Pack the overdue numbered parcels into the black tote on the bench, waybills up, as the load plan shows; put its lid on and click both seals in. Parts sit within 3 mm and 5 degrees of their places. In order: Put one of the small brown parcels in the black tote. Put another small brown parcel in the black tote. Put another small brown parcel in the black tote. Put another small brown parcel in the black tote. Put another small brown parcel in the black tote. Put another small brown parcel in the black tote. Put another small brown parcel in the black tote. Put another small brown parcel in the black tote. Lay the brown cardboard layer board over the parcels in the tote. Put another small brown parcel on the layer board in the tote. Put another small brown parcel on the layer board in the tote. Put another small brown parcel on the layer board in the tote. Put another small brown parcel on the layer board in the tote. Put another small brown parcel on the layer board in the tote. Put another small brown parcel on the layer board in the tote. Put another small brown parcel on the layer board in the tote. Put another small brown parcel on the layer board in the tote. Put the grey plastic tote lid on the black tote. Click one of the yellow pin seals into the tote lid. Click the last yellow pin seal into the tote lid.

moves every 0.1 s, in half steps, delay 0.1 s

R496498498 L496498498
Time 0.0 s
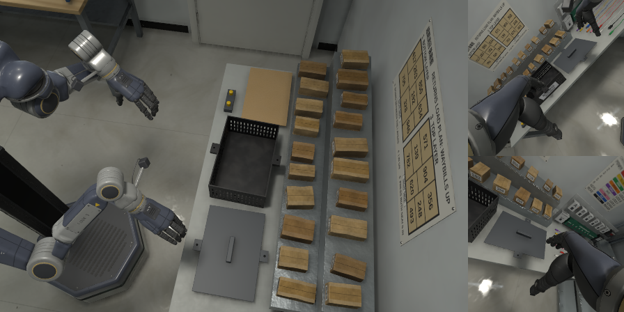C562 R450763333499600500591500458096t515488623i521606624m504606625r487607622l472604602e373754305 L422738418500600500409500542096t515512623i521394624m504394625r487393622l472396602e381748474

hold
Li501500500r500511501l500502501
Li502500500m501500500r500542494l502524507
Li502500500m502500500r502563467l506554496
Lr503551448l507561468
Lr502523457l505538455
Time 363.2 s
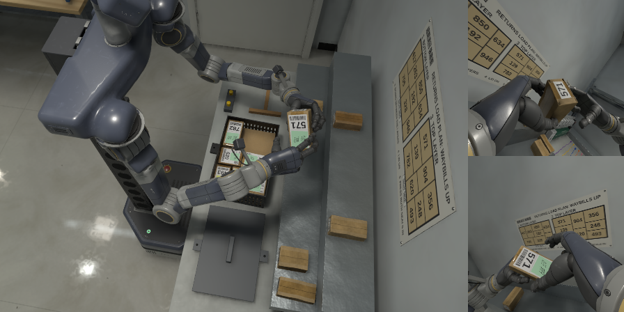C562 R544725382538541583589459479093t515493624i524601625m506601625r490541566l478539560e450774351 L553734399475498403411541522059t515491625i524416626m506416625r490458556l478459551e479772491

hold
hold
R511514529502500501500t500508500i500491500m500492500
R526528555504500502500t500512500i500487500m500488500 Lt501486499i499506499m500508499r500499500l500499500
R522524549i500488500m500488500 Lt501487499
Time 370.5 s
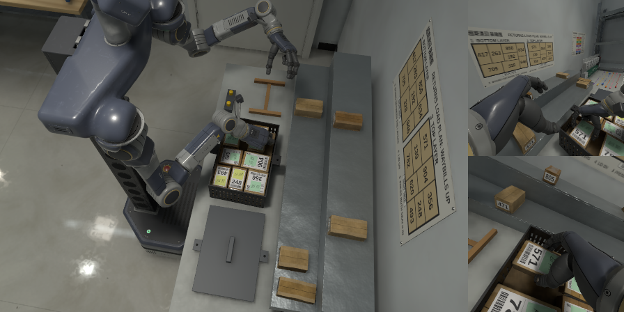C562 R525804430506596529598500478059t515509624i524583625m506583625r490543556l478542551e443779366 L541751467488570430428542555081t515501624i524405625m506405625r490460566l479461559e464765517

R498498499
hold
hold
R498496499
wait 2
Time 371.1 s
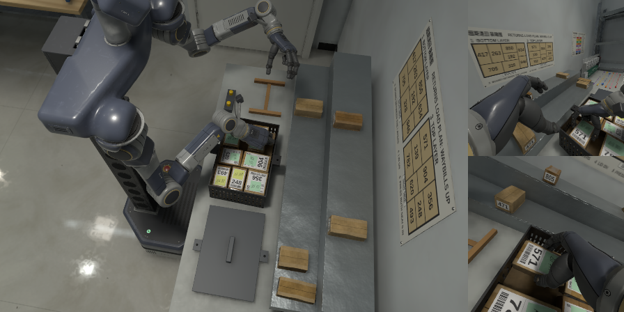C562 R525804430506596529598500478059t515509624i524583625m506583625r490543556l478542551e443779366 L541751467488570430428542555081t515501624i524405625m506405625r490460566l479461559e464765517

hold
Rt500507500i500496500m500496500
Rt499500500i500499500m500499500
Rt500499500i500502500m500502500
Rt500498500i500503500m500503500
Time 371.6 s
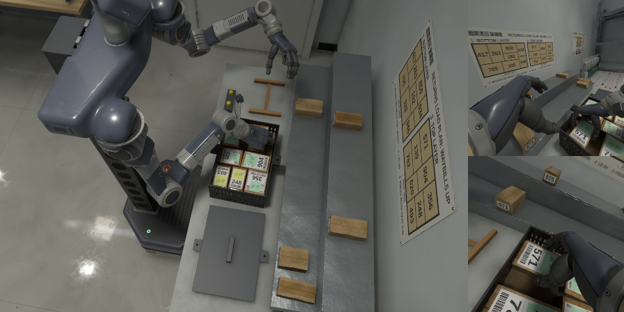C562 R525803430506596529598500478062t515507624i524583626m506584626r490543556l478542551e443779366 L541751467488570430428542555081t515501624i524405625m506405625r490460566l479461559e464765517

Rt501497500i500504500m500504500
Rt501496500i500505500m500505500r500499502l500499501
Rt500498500r500498505l501497503
Rr500499504l500499504
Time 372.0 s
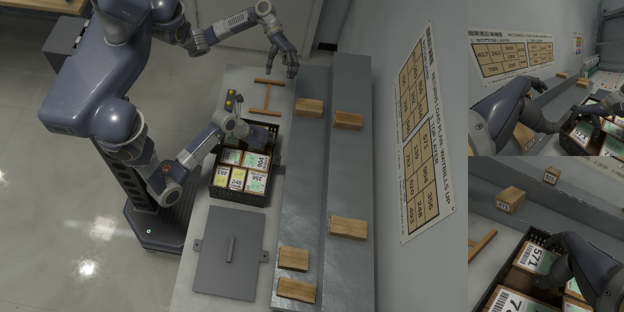C562 R525803430506596529598500478070t515503624i524589626m506589626r490543557l478541551e443779366 L541751467488570430428542555081t515501624i524405625m506405625r490460566l479461559e464765517

Rr500498506l501499503
Ri499500500r500499505l500501504
R496498500498502495500r500499504l501499504
R494494499495506482500r500500502l501499504
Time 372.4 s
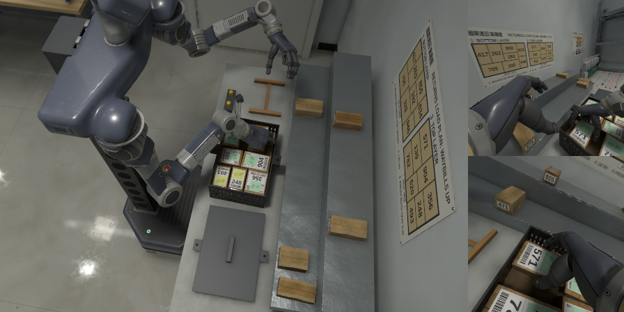C562 R525803430507596528597500478072t515503624i524590626m506590626r490541564l478540556e443779366 L541751467488570430428542555081t515501624i524405625m506405625r490460566l479461559e464765517

R489490500494508475500r500500502
R487488499492508474500l500500501
R489490500491508472500
R491490500491508472500
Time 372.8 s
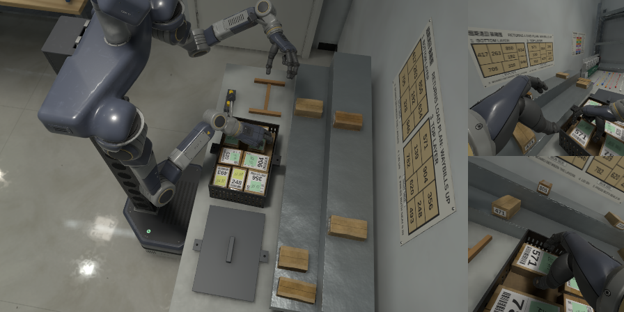C562 R524801430525594522594481473072t515503624i523590626m506590626r490541566l479539560e437780367 L541751467488570430428542555081t515501624i524405625m506405625r490460566l479461559e464765517

R489492500492508474500
R489492500493506477500
R491494500495504482500
R494496499497504488500
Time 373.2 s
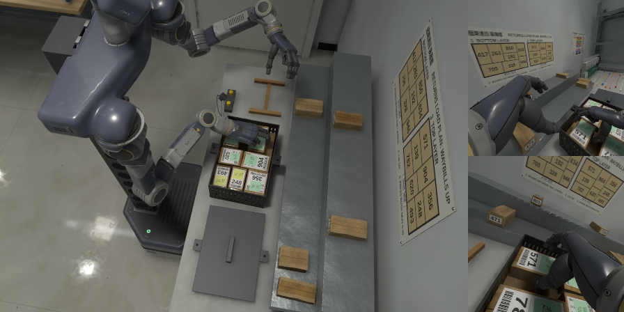C562 R523799430543589515588463470072t515503624i523590626m506590626r490541566l479539560e431780368 L541751467488570430428542555081t515501624i524405625m506405625r490460566l479461559e464765517

R496498498
hold
hold
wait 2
R499498497
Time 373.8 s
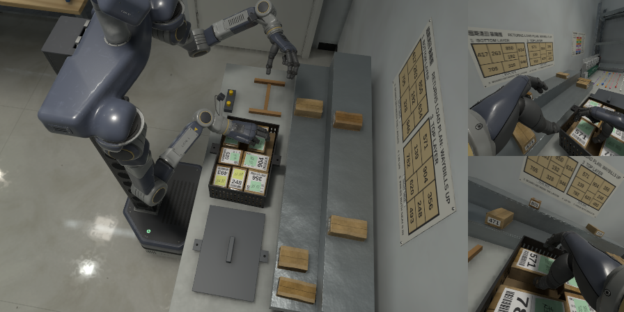C562 R523799430547587514586459469072t515503624i523590626m506590626r490541566l479539560e430780368 L541751467488570430428542555081t515501624i524405625m506405625r490460566l479461559e464765517

R507498494
R517500492
R521500492
R523498493
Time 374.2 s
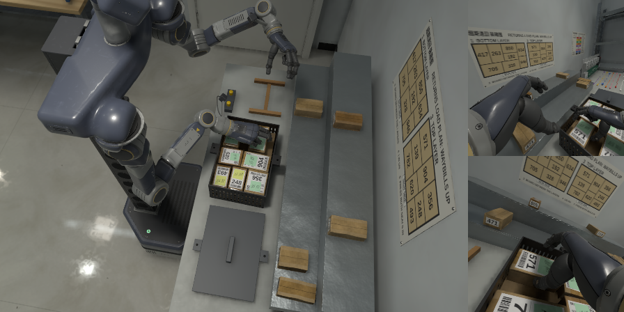C562 R525799429546588514586459469072t515503624i523590626m506590626r490541566l479539560e431780368 L541751467488570430428542555081t515501624i524405625m506405625r490460566l479461559e464765517

R523498493t500501500
R520498494498500499500
R513498495
R506500496t500501500
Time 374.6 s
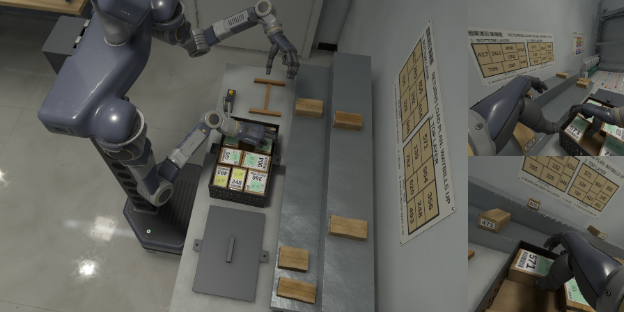C562 R530799428546588513586459469072t515503624i523590626m506590626r490541566l479539560e435780368 L541751467488570430428542555081t515501624i524405625m506405625r490460566l479461559e464765517

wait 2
Rt500501500
hold
R498498499
R494494499
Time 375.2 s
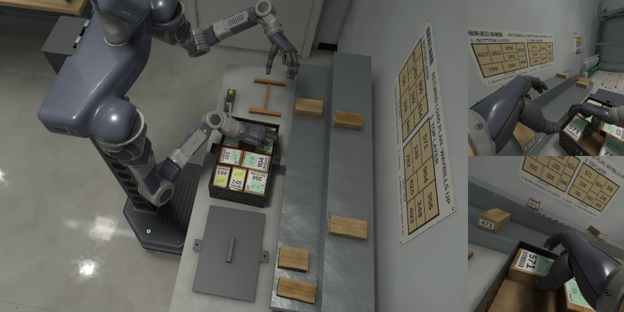C562 R531799428546588513586459469071t515503624i523590626m506590626r490541566l479539560e436780368 L541751467488570430428542555081t515501624i524405625m506405625r490460566l479461559e464765517

R487484499t500502500
R487456485500496500500t500501500
R491428467497490503500t500499500
R500426445494484508500t500499500
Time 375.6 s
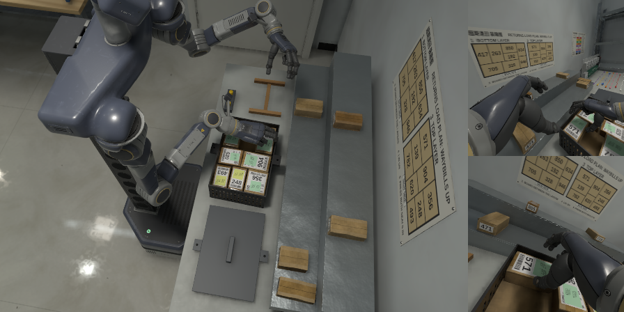C562 R529793426546588514587459471070t515505624i523590626m506590626r490541566l479539560e434780368 L541751467488570430428542555081t515501624i524405625m506405625r490460566l479461559e464765517

R511436431491478511500
R519446419490472513500
R524450412488470512500
R525452410488468512500e548494471
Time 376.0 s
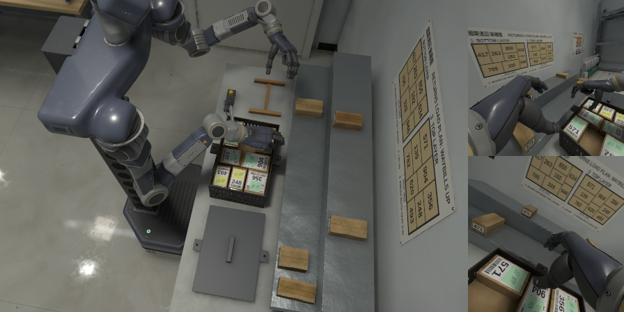C562 R532779411535592515593466490071t515504624i523590626m506590626r490541566l479539560e431780368 L541751467488570430428542555081t515501624i524405625m506405625r490460566l479461559e464765517

R524452412487468514500e569486454
R524452412487468514500
R523452414487466514500
R523452414487466514500
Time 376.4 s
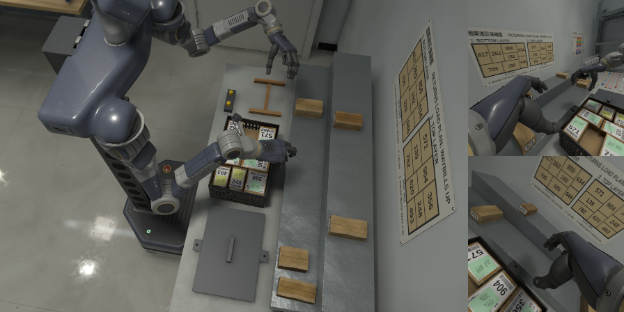C562 R538769391523597513596476515071t515504624i523590626m506590626r490541566l479539560e444777359 L541751467488570430428542555081t515501624i524405625m506405625r490460566l479461559e464765517

R523452414487468514500 L496498498
R523452414489468515500
R521454413489468515500
R519458414488470512500
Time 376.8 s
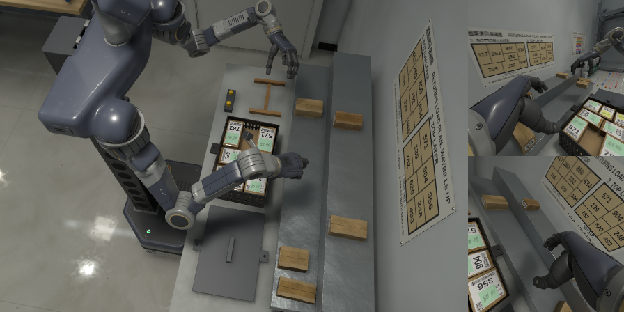C562 R543759372509599507591489540071t515504624i523590626m506590626r490541566l479539560e461767344 L541751466488570430428542555081t515501624i524405625m506405625r490460566l479461559e464765517

R515468417488470508500
R506486417485470500500
R497506418484472491500
R488526420485474485500
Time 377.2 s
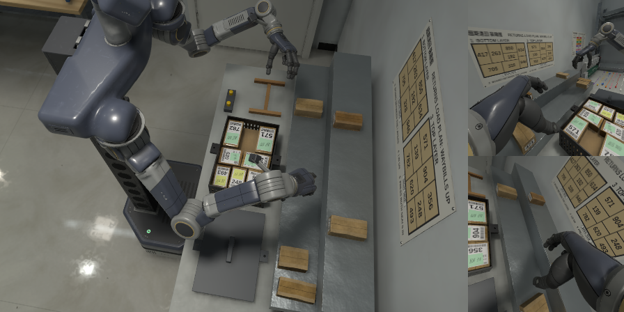C562 R546754353506600498579497561071t515504624i523590626m506590626r490541566l479539560e468756334 L541751466488570430428542555081t515501624i524405625m506405625r490460566l479461559e464765517

R483536420487474481500
R481542421485474480500
R481542421483474479500
R481542421484474477500e457516489
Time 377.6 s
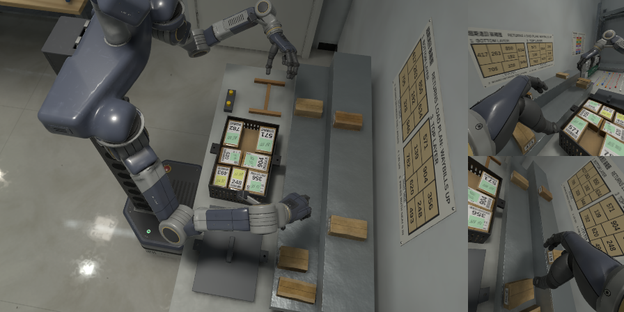C562 R543762335521597490565494576071t515504624i523590626m506590626r490541566l479539560e460759330 L541750466488570430428542555081t515501624i524405625m506405625r490460566l479461559e464765517

R481542419486474478500e459512488
R481542419486474478500
R481544419484474477500
R481544419484474477500
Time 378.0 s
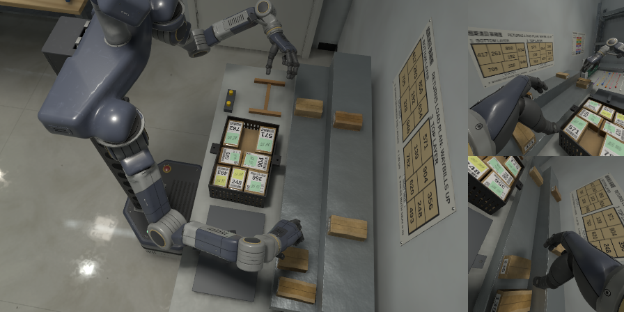C562 R541771318539591486548493587071t515504624i523590626m506590626r490541566l479539560e452762328 L541750466488570430428542555081t515501624i524405625m506405625r490460566l479461559e464765517

R481542421485474480500
R484544423485476480500
R490548430487478481500
R501552444489482484500
